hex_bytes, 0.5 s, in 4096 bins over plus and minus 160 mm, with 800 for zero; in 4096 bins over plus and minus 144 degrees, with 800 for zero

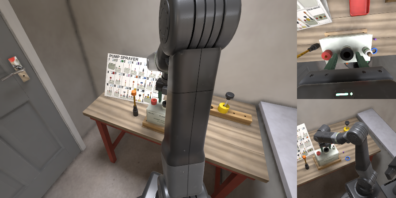R 93 497 552, 0 100 -1, 92 0 -40, 58. Base. Camera 676, 0 66 75, 100 0 0

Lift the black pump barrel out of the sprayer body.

80280983F800800800791800800800
